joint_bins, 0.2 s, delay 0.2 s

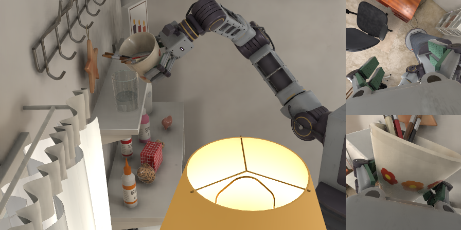R joints 9 126 27 95 91 -83 26, 522 -532 396, 66 -46 -59, -33 -89 32, 98. L joints 5 144 40 91 -26 115 -144, 334 254 376, 0 0 -100, 0 -100 0, 112. Torso joints 490. Camera 1270 422 934, -57 -65 -50, -73 68 -4

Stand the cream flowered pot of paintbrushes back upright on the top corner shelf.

139 118 124 138 119 131 136 182 128 128 128 128 128 128 128 255 128
